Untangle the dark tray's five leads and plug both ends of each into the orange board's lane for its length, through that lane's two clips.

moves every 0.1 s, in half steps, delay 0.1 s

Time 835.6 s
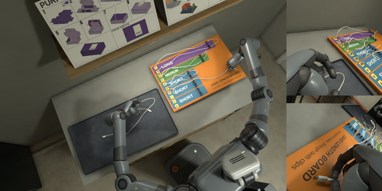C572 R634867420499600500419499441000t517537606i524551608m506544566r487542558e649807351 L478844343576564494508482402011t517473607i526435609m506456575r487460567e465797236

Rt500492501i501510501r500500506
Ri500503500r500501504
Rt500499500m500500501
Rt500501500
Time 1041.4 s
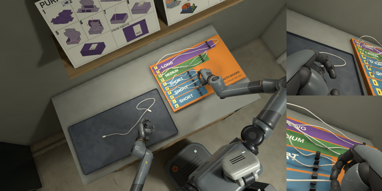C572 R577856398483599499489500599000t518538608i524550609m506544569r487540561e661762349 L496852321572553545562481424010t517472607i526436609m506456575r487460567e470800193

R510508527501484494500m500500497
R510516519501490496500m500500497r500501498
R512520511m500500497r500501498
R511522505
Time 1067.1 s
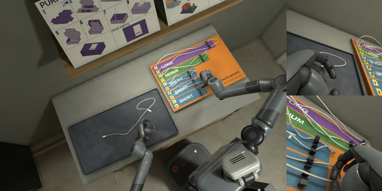C572 R583863398503600501484500599000t518537609i524551610m506545564r486542556e657763351 L496852321572553545562481424010t517472607i526436609m506456575r487460567e470801193

hold
R500500500500500500500
hold
hold
R501500496501496494500
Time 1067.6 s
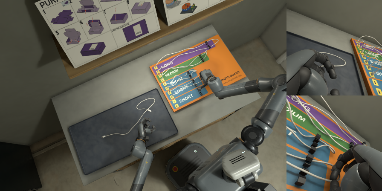C572 R584863399506600501481500598000t518537609i524551610m506545564r486542556e657763352 L496852321572553545562481424010t517472607i526436609m506456575r487460567e470801193

R502502492503490488500
R497508493504490482500
R493514496505494479500
R492514498505498481500
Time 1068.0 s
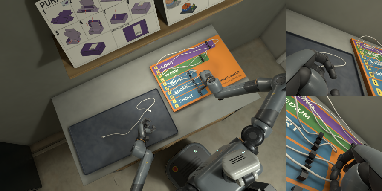C572 R584864397514599503476500597000t518537609i524551610m506545564r486542556e655764353 L496852321572553545562481424010t517472607i526436609m506456575r487460567e470801193

R494512499503498486500
R498506500
R500502500500500498500
hold
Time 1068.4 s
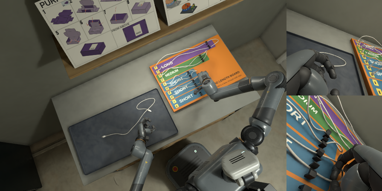C572 R583867397524597506474501597000t518537609i524551610m506545564r486542556e650765356 L496852321572553545562481424010t517472607i526436609m506456575r487460567e470801193

R500500498
hold
hold
hold
R506500491500506502500
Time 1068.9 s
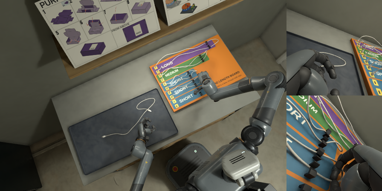C572 R583867397524597506475501597000t518537609i524551610m506545564r486542556e650765356 L496852321572553545562481424010t517472607i526436609m506456575r487460567e470801193

R512500484500512502500
R510500484500516502500
R505500489501518502500e491498504
R498500489500524502500e479498509
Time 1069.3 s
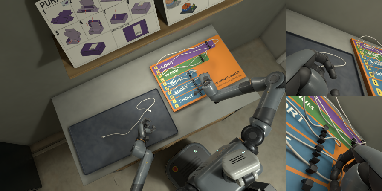C572 R585867394523597504484500599000t518537609i524551610m506545564r486542556e650765356 L496852321572553545562481424010t517472607i526436609m506456575r487460567e470801193

R495500488500530502500
R494500490500526502500
R497500493500518502500
R499500496500510500500
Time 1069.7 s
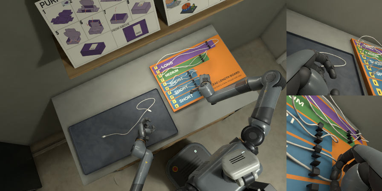C572 R584867392522598499503500600000t518537609i524551610m506545564r486542556e646766358 L496852321572553545562481424010t517472607i526436609m506456575r487460567e470800193

hold
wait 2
Rt501507496i500494495r500500501
Rt500502497i500500497m500499505r500499504
Rt500497499i501508499m500501507r500499505
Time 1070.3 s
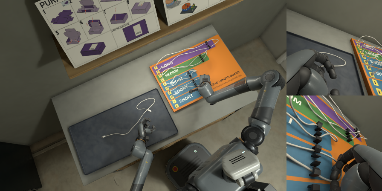C572 R584867392522598499506500600000t518537608i524551610m506545564r486542557e645766359 L496852321572553545562481424010t517472607i526436609m506456575r487460567e470800193

Rt500494500i501510500m500499509r500497507
Rt500493501i501510501m500499507r500498507
Rt500496500i501505500m500499504r500499505
Ri500501500m500500502
